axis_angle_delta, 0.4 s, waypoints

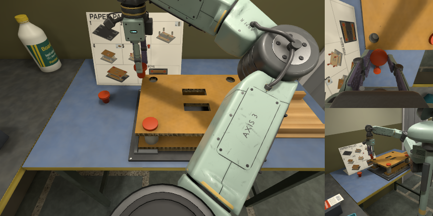R 696 75 196, 0 1 -100, -100 1 0, 43. Base. Head 0 49. Camera 234 0 495, 66 0 -75, 0 -100 0

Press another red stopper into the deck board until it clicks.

position: 1.6 -4.0 -1.5; rotation: -0.41 -0.91 -0.09 0.3; gripper: 3.3
base: 0.0 0.0 0.0
head: 1.0 -0.4
